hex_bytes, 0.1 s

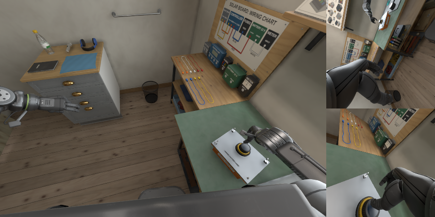R 418 559 249, -1 100 1, 58 0 82, 25, tips 13 14 104, 12 65 105, 6 37 62, -8 34 55, -18 33 50. L -438 443 333, -7 91 42, -98 0 -17, 56, tips 13 -5 105, 20 -74 106, 5 -74 106, -8 -34 55, -18 -33 50. Base. Head -5 52. Camera 1535, 0 79 61, 100 0 0

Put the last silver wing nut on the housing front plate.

7E37DB7FA800800800B188008008008008008008008008008008008008008008008008008008008008004CE800800800800800800800800800800800800800800800800800800800800
